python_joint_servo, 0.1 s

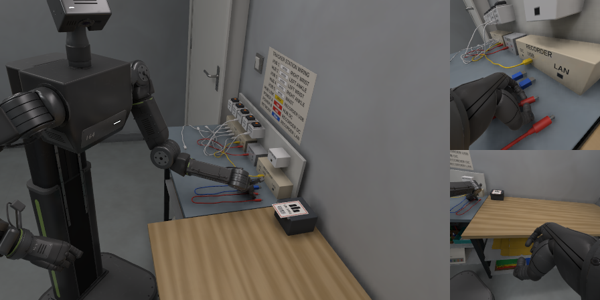R joints -53 41 45 131 95 -64 -9, 270 -318 180, -13 51 -85, 97 26 0, 14, tips 14 20 90, 14 58 91, 6 36 62, -8 34 55, -18 33 50. L joints 22 -1 12 67 -51 -78 124, 533 393 -2, 42 24 -87, 49 -87 0, 1, tips 15 -28 90, 16 -47 91, 6 -37 56, -8 -35 50, -18 -34 45. Torso joints 781. Base. Camera 802 -715 843, -31 81 -49, 91 41 10
right.servo_j([-0.920, 0.720, 0.783, 2.292, 1.663, -1.123, -0.158])
right.gripper.move(0.014)
right.move_thumb(0.014, 0.020, 0.090)
right.move_index(0.014, 0.058, 0.091)
right.move_middle(0.006, 0.036, 0.062)
right.move_ring(-0.008, 0.034, 0.055)
right.move_little(-0.018, 0.033, 0.050)
left.servo_j([0.378, -0.019, 0.212, 1.163, -0.887, -1.362, 2.170])
left.gripper.move(0.001)
left.move_thumb(0.015, -0.028, 0.090)
left.move_index(0.016, -0.047, 0.091)
left.move_middle(0.006, -0.037, 0.056)
left.move_ring(-0.008, -0.035, 0.050)
left.move_little(-0.018, -0.034, 0.045)
torso.move(0.781)
base.move(0.000, 0.000, 0.000)

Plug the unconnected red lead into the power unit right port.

right.servo_j([-0.921, 0.718, 0.784, 2.293, 1.664, -1.123, -0.159])
right.move_middle(0.006, 0.036, 0.061)
left.servo_j([0.343, -0.017, 0.210, 1.268, -0.861, -1.376, 2.081])
left.gripper.move(0.000)
left.move_thumb(0.016, -0.036, 0.087)
left.move_index(0.018, -0.039, 0.087)
left.move_middle(0.006, -0.037, 0.054)
left.move_ring(-0.009, -0.036, 0.048)
left.move_little(-0.018, -0.034, 0.043)
